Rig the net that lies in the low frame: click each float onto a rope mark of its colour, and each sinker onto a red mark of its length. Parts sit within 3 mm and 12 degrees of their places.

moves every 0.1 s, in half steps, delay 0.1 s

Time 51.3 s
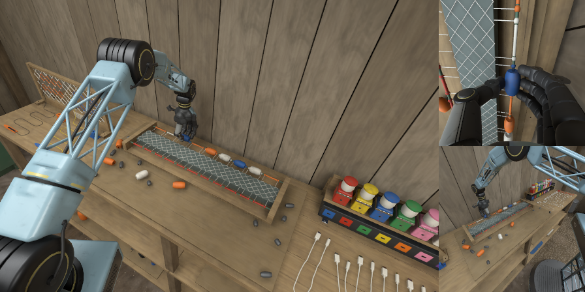C541 R471697500498600497549504587026t500476674i530520676m500526678r470521677e446564408

R500528500
R500532500t500534483i500485495m500479493r500484494
R500536500
R499534498
R498518501
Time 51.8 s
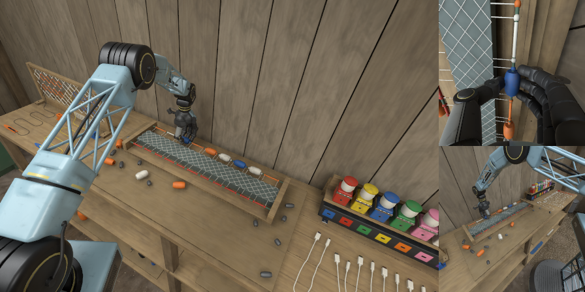C541 R471701499498600498549503587026t500476674i530519676m500525677r470520676e446567409

R498502501
R498496501
R498494501
hold
hold
Rt500518493i500492497m500489497r500492497
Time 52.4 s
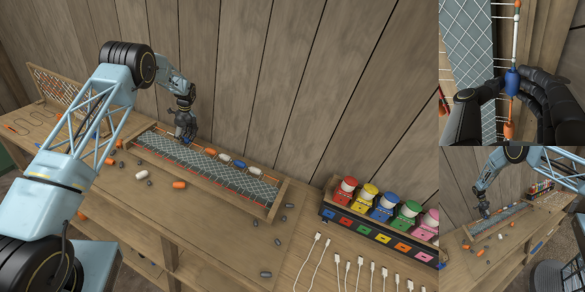C541 R471700499498600497549503587026t500476674i530520676m500525678r470521676e446566409

Rt500501500i500499500m500499500r500499500
R499490503t500499500i500501500m500501500r500501500
R501484502
R500470500t500500499i500501500m500501500r500501500
R497460495500504500500t500499500i500502500
R486454478500520500500t500493501i500509501m500505500r500508501
